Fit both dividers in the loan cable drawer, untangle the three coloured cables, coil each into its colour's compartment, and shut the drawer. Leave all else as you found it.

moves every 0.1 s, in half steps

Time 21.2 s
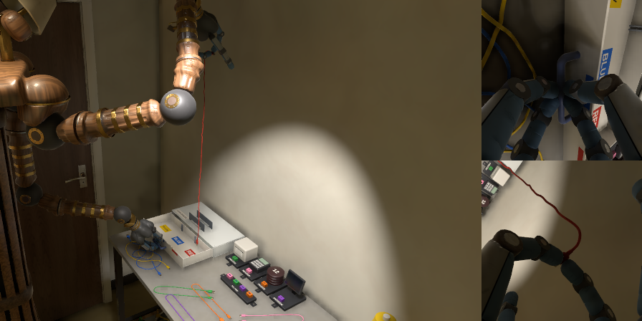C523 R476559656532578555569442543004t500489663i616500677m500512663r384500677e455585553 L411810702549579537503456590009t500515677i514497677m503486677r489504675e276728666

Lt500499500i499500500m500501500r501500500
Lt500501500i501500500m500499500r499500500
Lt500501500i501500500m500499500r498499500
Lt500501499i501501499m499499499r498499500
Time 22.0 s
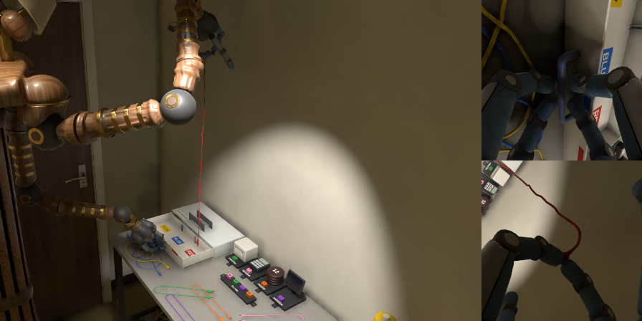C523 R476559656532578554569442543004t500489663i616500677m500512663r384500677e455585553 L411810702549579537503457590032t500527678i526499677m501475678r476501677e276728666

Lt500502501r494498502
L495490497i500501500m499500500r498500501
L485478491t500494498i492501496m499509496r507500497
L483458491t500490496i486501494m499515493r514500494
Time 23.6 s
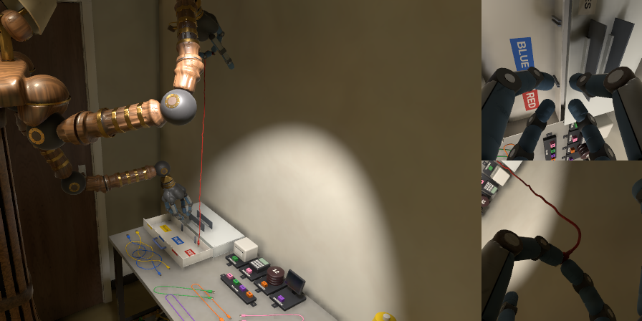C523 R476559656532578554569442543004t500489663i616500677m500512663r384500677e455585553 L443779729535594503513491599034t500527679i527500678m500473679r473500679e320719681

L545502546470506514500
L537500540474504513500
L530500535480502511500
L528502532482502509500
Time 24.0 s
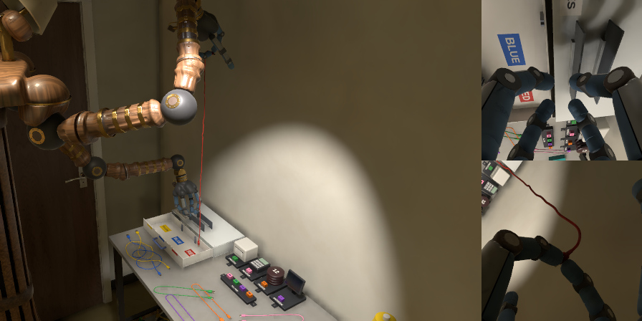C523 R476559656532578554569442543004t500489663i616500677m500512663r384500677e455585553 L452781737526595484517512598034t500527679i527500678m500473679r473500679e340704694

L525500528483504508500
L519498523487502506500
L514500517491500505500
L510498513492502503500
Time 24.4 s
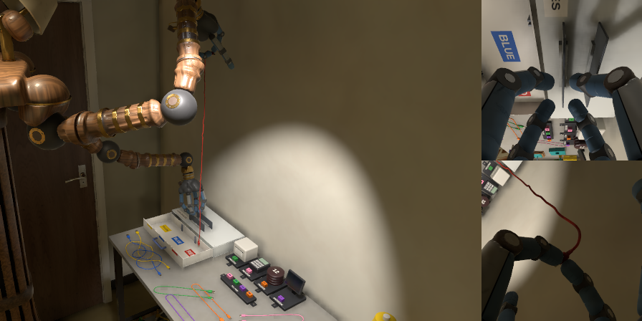C523 R476559656532578554569442543004t500489663i616500677m500512663r384500677e455585553 L457782741521594474517523596034t500527679i527500678m500473679r473500679e354688706

L503494508494502502500
hold
hold
L492496496
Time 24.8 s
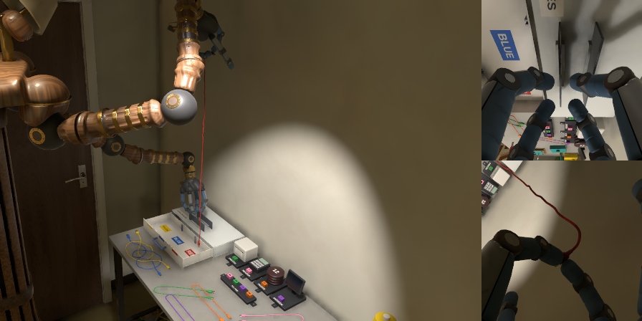C523 R476559656532578555569442543004t500489663i616500677m500512663r384500677e455585553 L457781742520594472518525595034t500527679i527500678m500473679r473500679e358680710

hold
hold
hold
R493498501 L493496498
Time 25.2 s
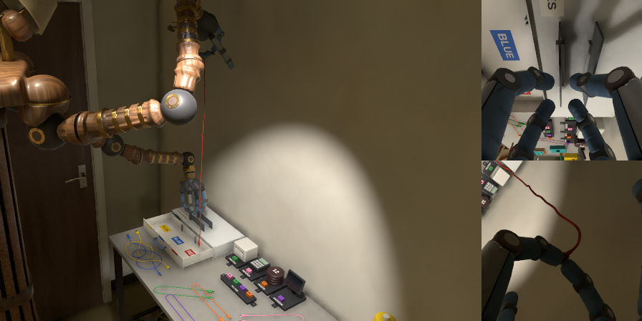C523 R476559656532578554569442543004t500489663i616500677m500512663r384500677e455585553 L457781742520594472518525595034t500527679i527500678m500473679r473500679e358680710

R490498497 L489496496 B502500500
R488498494 L484496492 B504500500
R485498494 L481496489 B507500500
R481498492 L481498489 B509500500
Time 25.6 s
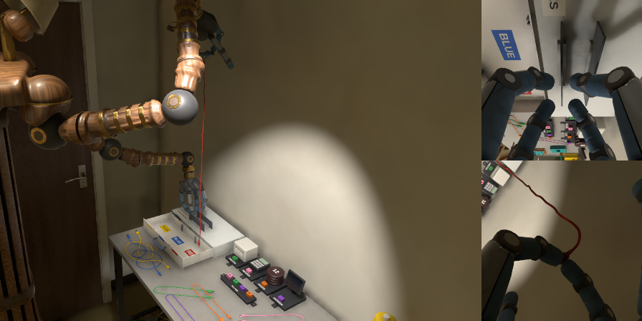C523 R475559655532578555569442542004t500489663i616500677m500512663r384500677e456586553 L457781742520594472518524595034t500527679i527500678m500473679r473500679e356686708

R480498491 L480500488 B510500500
R477498487 L476500486 B511500500
R472498484 L472496484 B513500500
R469498484 L471496482500500500500 B514500500
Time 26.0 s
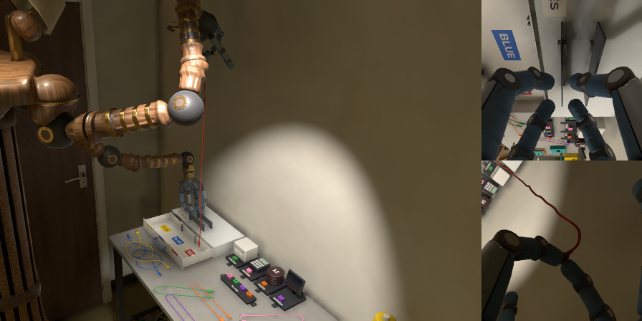C523 R475559655532577555569442542004t500489663i616500677m500512663r384500677e460586554 L457781742520594473518524595034t500527679i527500678m500473679r473500679e354694707

R469498484 L472498481 B515500500
R469498484 L471500480 B515500500
R469498484 L471500482 B515500500
R471498482e496498485 L471500482 B515500500
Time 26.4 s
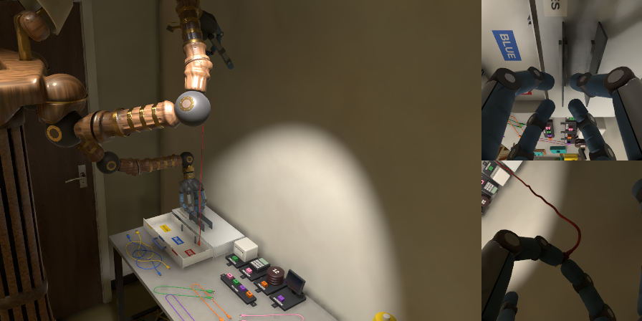C523 R475559655532577555569442542004t500489663i616500677m500512663r384500677e465586555 L456781741520594473518524596034t500527679i527500678m500473679r473500679e353702706

R469498484e496498485 L471498482 B515500500
R470496485e499502493 L473498483 B514500500
R473496486 L476498486 B513500500
R476498486 L479498486 B511500500
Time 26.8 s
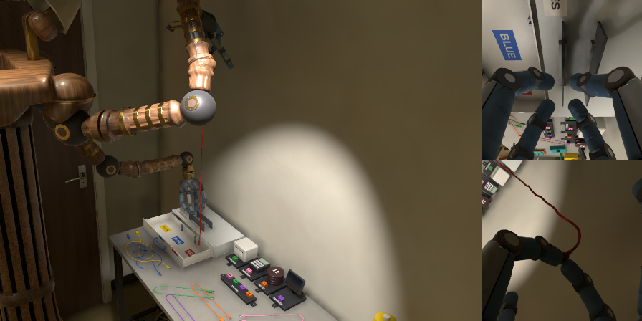C523 R475559655532577555569442542004t500489663i616500677m500512663r384500677e470586556 L456781741520594473518524595034t500527679i527500678m500473679r473500679e352707706

R478500489 L480500488 B510500500
R480498491 L483498491 B508500500
R484496492 L485498494 B506500500
R488498497 L489498496 B504500500
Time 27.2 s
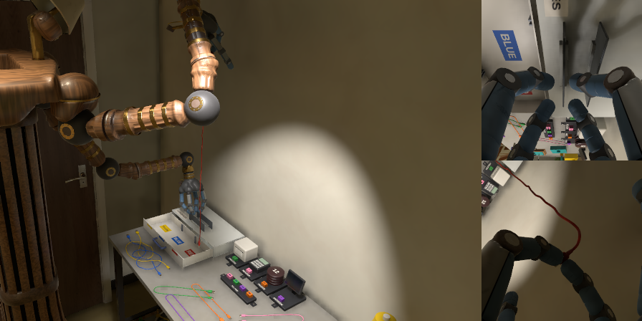C523 R475559655532578555569442542004t500489663i616500677m500512663r384500677e472586557 L456781741520594472518524595034t500527679i527500678m500473679r473500679e352710706

R489498499 L493496498
hold
hold
hold
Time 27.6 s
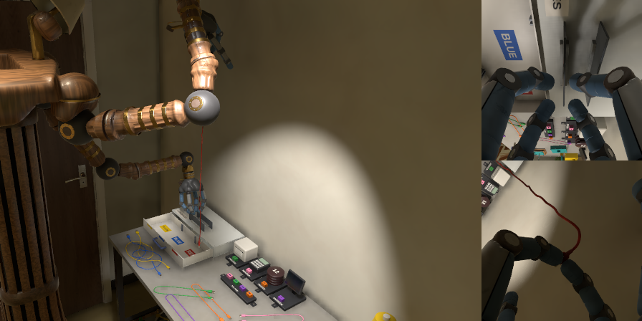C523 R475559655532578555569442543004t500489663i616500677m500512663r384500677e473586557 L456781741520594472518524595034t500527679i527500678m500473679r473500679e352710706

hold
hold
hold
L500512497
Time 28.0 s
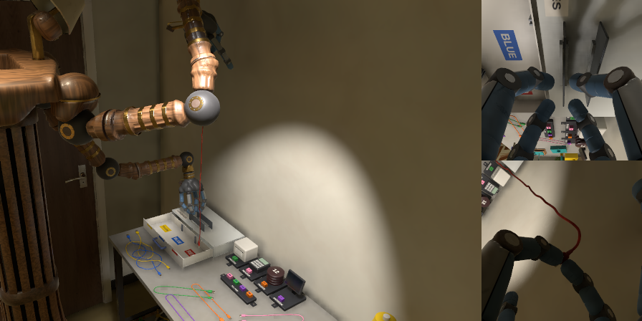C523 R475559655532578554569442543004t500489663i616500677m500512663r384500677e473586557 L456781741520594472518524595034t500527679i527500678m500473679r473500679e352710706

L505528493
L507536489
L510540490
L508538491
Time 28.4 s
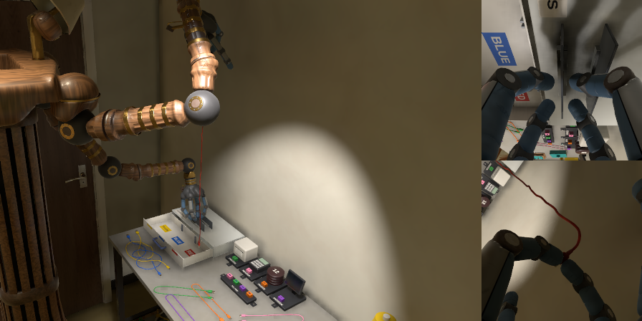C523 R475559655532578554569442543004t500489663i616500677m500512663r384500677e473586557 L459790739520594472518525595034t500527679i527500678m500473679r473500679e354708707

L505528493
L500512497
hold
hold
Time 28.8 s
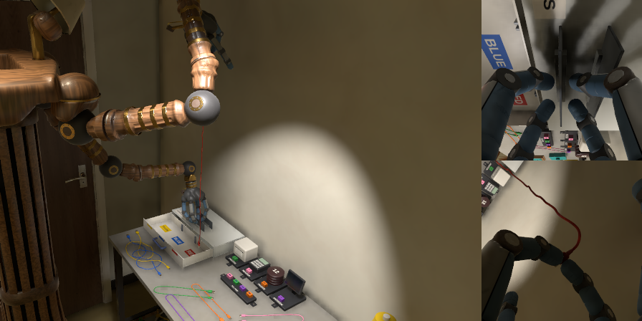C523 R475559655532578554569442543004t500489663i616500677m500512663r384500677e473586557 L460793738520594472518524595034t500527679i527500678m500473679r473500679e355707707

Lt500497500i498500500m500502500r503500500
Lt500495500i496500500m500505500r506500500
Lt500495500
Lt500495500i496500500m500505500r506500499
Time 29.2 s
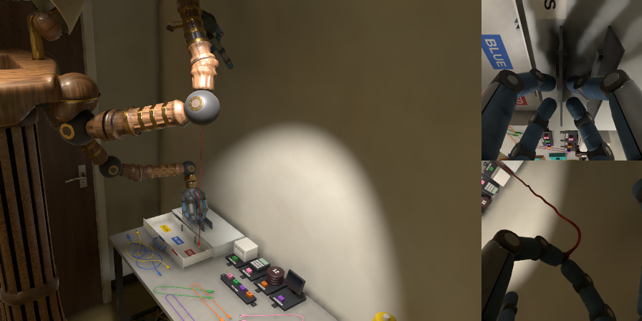C523 R475559655532578554569442543004t500489663i616500677m500512663r384500677e473586557 L460793738520594472518524595025t500522679i524500679m500477679r478500679e355708707

Lt500495500i496500500m500505500r506500499
Lt500495500i496500500m500505500r506500500
Lt500495500i495500500m500505500r505500500
Lt500495500i495500500m500505500r505500500
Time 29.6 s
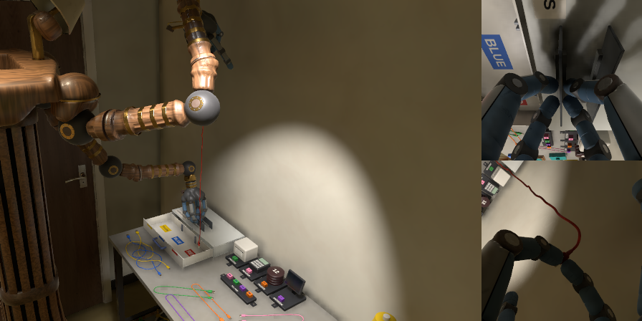C523 R475559655532578554569442543004t500489663i616500677m500512663r384500677e473586557 L460793738520594472518524595014t500516679i519500679m500482679r485500679e355708707

Lt500495500i495500500m500506500r506500500
Lt500495500i495500500m500506500r505500500
Lt500495500i495500500m500501500r501500500
Lt500495497i493500496m500508495r508500495
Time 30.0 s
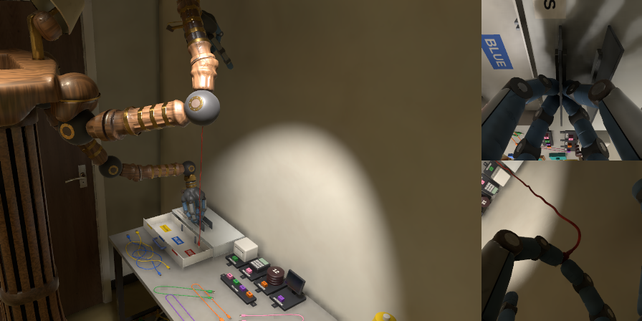C523 R475559655532578554569442543004t500489663i616500677m500512663r384500677e473586557 L460793738520594472518524595007t500512680i515500680m500485680r487500680e355708707

Lt500487491i481500487m499522486r522500486
Lt500479484i470501477m499533476r533500476
Lt500476483i468502476m498534474r535500473
Lt500477484i470502478m498533476
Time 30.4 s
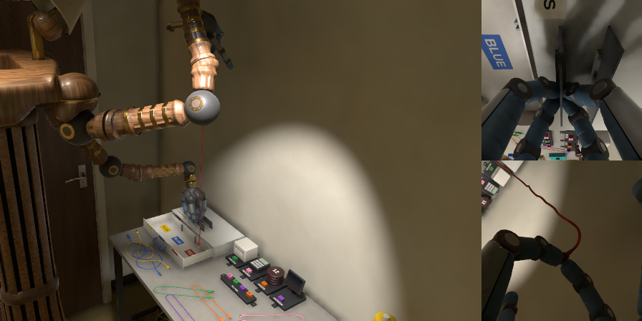C523 R475559655532578554569442543004t500489663i616500677m500512663r384500677e473586557 L460793738520594472518524595002t500510678i512499677m501489678r490500678e355708707

Lr534499474
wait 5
Li471503478m497532476
hold
hold
L496480501
L494464499500498500500
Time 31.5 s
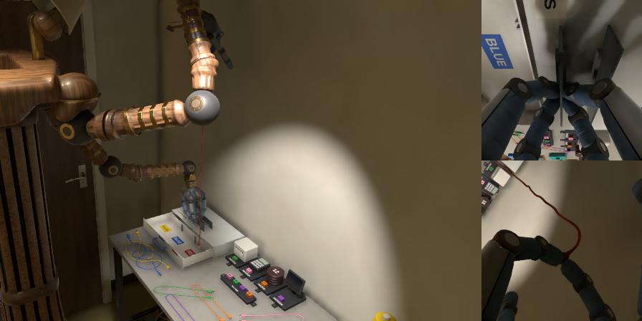C523 R475559655532578554569442543004t500489663i616500677m500512663r384500677e473586557 L459792739520594472518524595002t500510678i512499677m501489678r490500678e355708707

L485464497501488502500
L473472496502474506500i471504479m496532476
L465484495503462508500
L461496493503454508500
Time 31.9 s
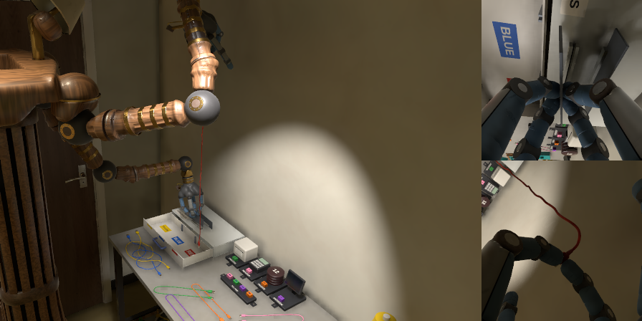C523 R475559655532578554569442543004t500489663i616500677m500512663r384500677e473586557 L455785738522595478499522597002t500510678i512499677m501489678r490500678e348713702

L457504494503450508500
L455504492503450508500
L455504492504450505500
L458502492504450502500i471505479m495532476
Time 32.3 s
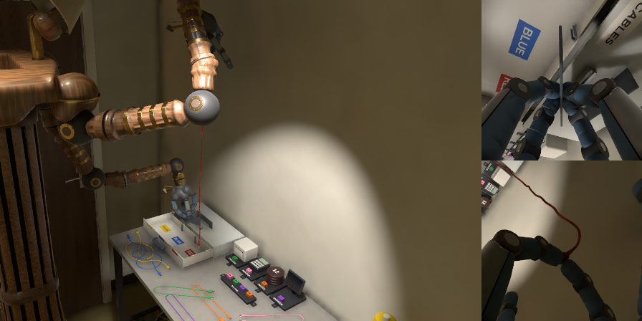C523 R475559655532578554569442543004t500489663i616500677m500512663r384500677e473586557 L446786736523597490461519590002t500510678i512499677m501489678r490500678e337720695

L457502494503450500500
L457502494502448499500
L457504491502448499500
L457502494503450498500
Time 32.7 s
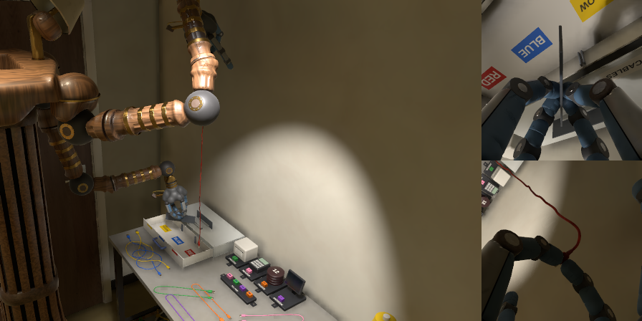C523 R475559655532578554569442543004t500489663i616500677m500512663r384500677e473586557 L437787735525597502428517568002t500510678i512499677m501489678r490501678e324724689

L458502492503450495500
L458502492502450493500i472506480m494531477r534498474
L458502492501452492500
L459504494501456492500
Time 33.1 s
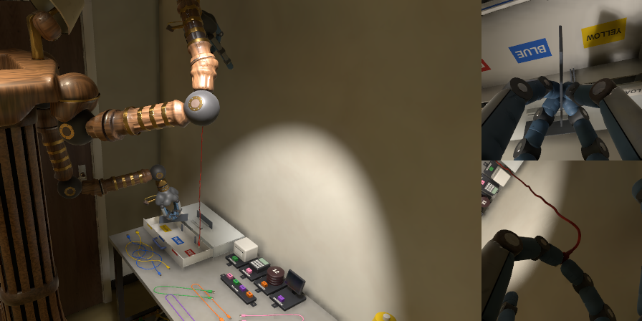C523 R475559655532578555569442543004t500489663i616500677m500512663r384500677e473586557 L428787734527595514409520536002t500510678i512499677m501489678r490500678e312727685

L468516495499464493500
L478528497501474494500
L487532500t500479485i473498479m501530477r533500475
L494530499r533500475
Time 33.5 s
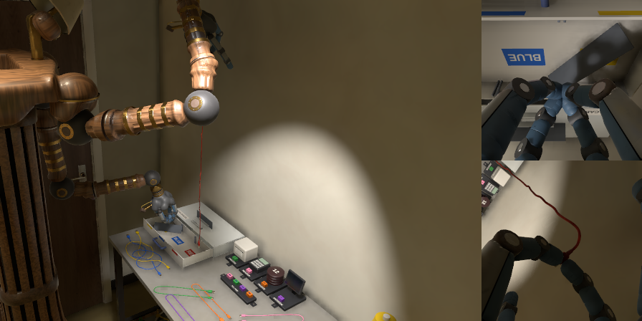C523 R475559655532578554569442543004t500489663i616500677m500512663r384500677e473586557 L423793733527594520405524518000t500509677i510501676m500491676r491500678e305728684

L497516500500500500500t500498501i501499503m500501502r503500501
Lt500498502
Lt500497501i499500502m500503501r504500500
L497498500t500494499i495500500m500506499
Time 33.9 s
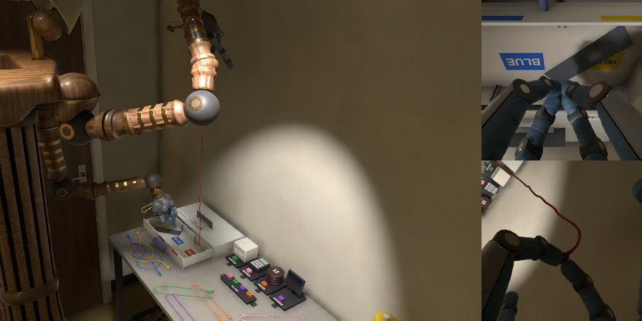C523 R475559655532578554569442543004t500489663i616500677m500512663r384500677e473586557 L423795733527594520404524518003t500511681i513500680m500488680r488500681e305728684

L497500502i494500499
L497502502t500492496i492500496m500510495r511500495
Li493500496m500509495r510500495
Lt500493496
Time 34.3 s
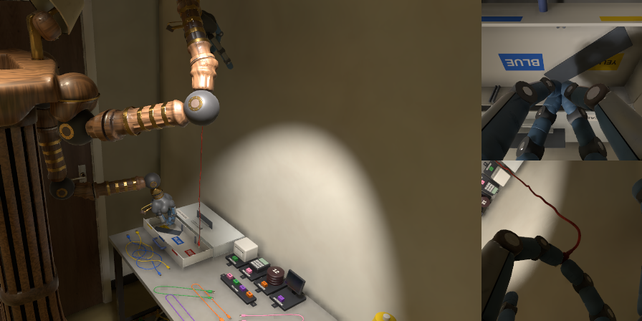C523 R475559655532578554569442543004t500489663i616500677m500512663r384500677e473586557 L423795733527594520404524518001t500510681i512500680m500489681r489500681e305728684

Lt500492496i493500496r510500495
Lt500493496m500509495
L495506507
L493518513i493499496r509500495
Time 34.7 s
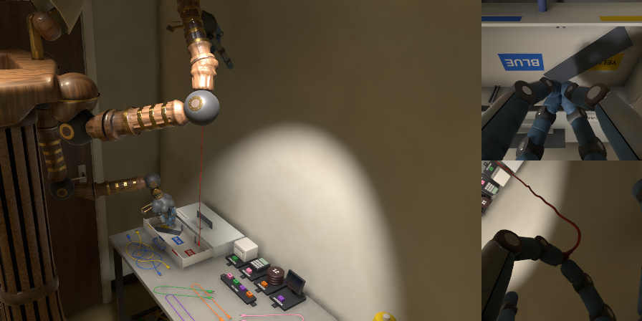C523 R475559655532578554569442543004t500489663i616500677m500512663r384500677e473586557 L423796734527594520404524518001t500510681i512500680m501489681r489499681e305728684

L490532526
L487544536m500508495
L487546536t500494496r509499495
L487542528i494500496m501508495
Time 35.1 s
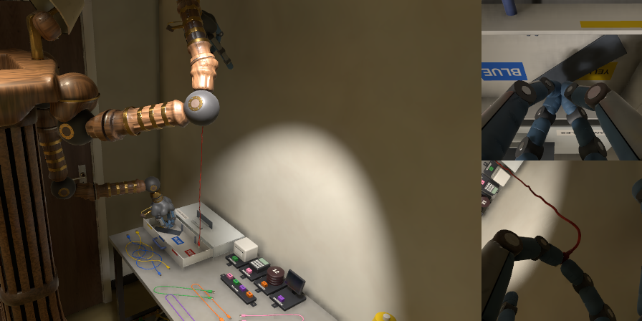C523 R475559655532578554569442543004t500489663i616500677m500512663r384500677e473586557 L421805740527594520404524518001t500510680i512500680m501489681r489499681e307727685

L489534519r508499495
L493524508m501508496
L502512493i494500497
L511504478t500495497
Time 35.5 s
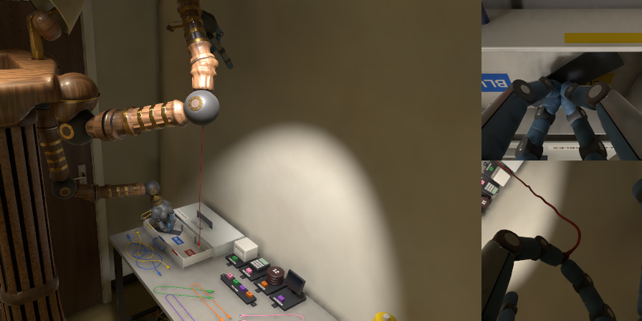C523 R475559655532578554569442543004t500489663i616500677m500512663r384500677e473586557 L421811742527594520405524518001t500509679i512500679m501489680r489499680e307727685

L518502468t500494496i492501495m501510494r510499494
L523502461t500484491i478501487m500524485r524500485
L524502460t500475484i466501476m500536474r536500474
L524500460t500473482i463500473m500539471r539500471
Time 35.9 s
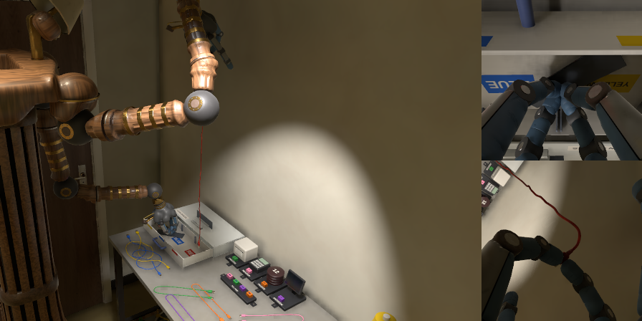C523 R475559655532578554569442543004t500489663i616500677m500512663r384500677e473586557 L426811735527594520404524518000t500508679i511500679m501490680r490498680e310727685

L523500458499500498500r538501471
L523500458t500474482m499538471r538501471
L523500458
L523500458
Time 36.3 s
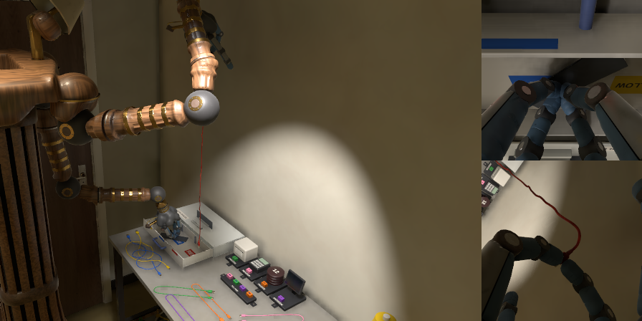C523 R475559655532578554569442543004t500489663i616500677m500512663r384500677e473586557 L432811726528594520405524517000t500508679i511500679m501490680r491498680e313727684

L521500463t500473482m499539470r539502470
L518500471
L509492480i463500473
L503482490
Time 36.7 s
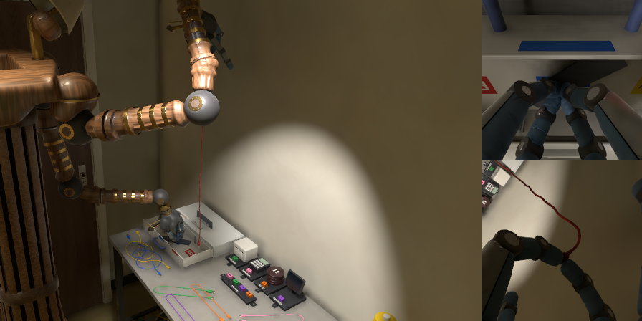C523 R475559655532578554569442543004t500489663i616500677m500512663r384500677e473586557 L436811719527594520405524517000t500507679i511500679m501490680r491498680e315726683

L500480500
Li463500472m499539470
hold
L497498500
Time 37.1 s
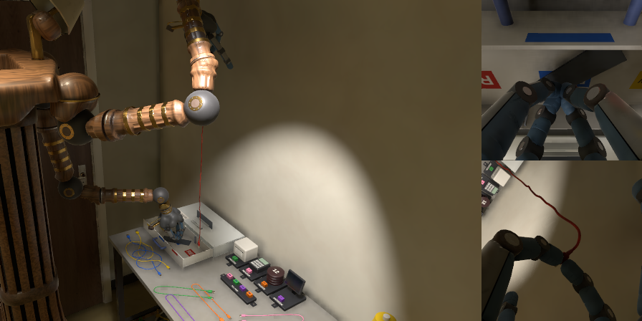C523 R475559655532578554569442543004t500489663i616500677m500512663r384500677e473586557 L436808719528594520405524517000t500508679i510500679m501490680r491498680e315726683

hold
L495500491498500501500t500479486i471500480m498531478r531501478
L491502479497500505500t500485491i480500487m498522486r523501486
L486504470495500509500t500492495i489499493m499513492r513500492
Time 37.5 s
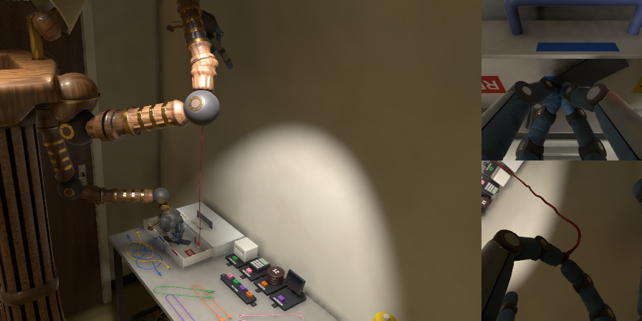C523 R475559655532578554569442543004t500489663i616500677m500512663r384500677e473586557 L435809716525595518404522517000t500508680i511500679m501490680r490498680e315726683

L485504468495500509500t500496497i496499497m499507496r507501496
L488510476495500507500t500496497m499507496
L494516489
L500512503500500500500m500507496r508501496
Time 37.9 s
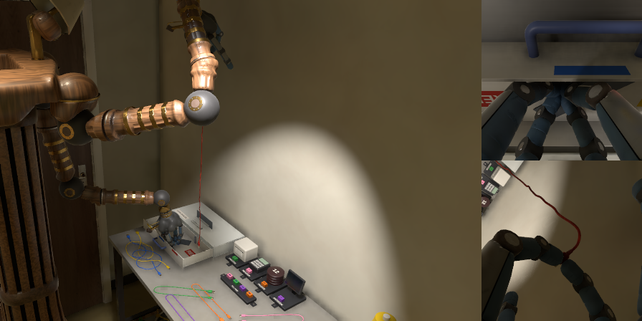C523 R475559655532578554569442543004t500489663i616500677m500512663r384500677e473586557 L433812711521596516403518516001t500509679i512500679m501489680r489499681e317726683

L504504515502500496500t500495497
L505502522504500492500t500491495i488499494m500514492r514501492
L503502523505500493500t500482489i476500484m499526482r527501482
L503502523505500493500t500474482i464500473m499538471r538501470
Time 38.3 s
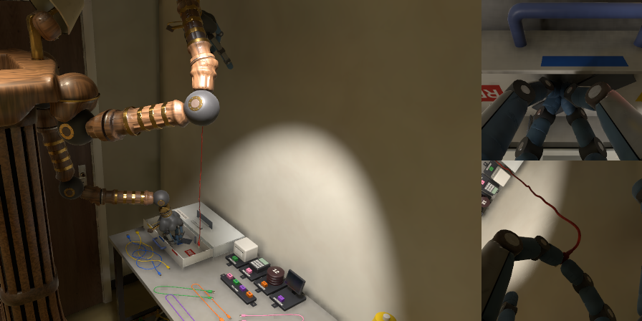C523 R475559655532578554569442543004t500489663i616500677m500512663r384500677e473586557 L435812716525595518404522517000t500508679i511500679m501490680r490498680e316726683

L506500523505500493500t500473482i463500473m499539471r539501470
L505500522505500493500t500476484i467500476m499535474r536502474
L503500520504500492500t500478486i469500479m499533477r534502477
L501500520504500492500t500481488i473500482m499529480r530502480
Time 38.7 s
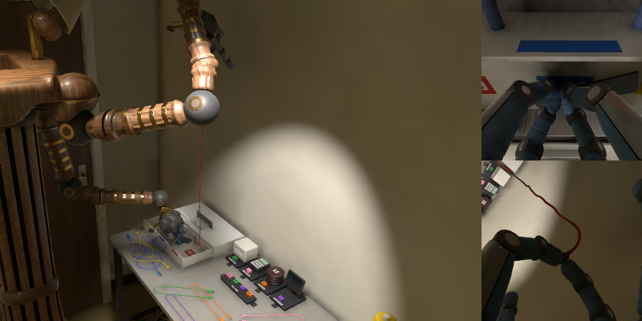C523 R475559655532578554569442543004t500489663i616500677m500512663r384500677e473586557 L437812720530593521405526518000t500507679i511499679m501490680r490498680e315726683

L502500522505500493500t500478486i469501479m499533477r534502476
L503500520505500493500t500476484i466501476m499536474r537502473
L502500519505500493500t500473482i463501473m499539471r540502470
L500500513i463500472m499539470
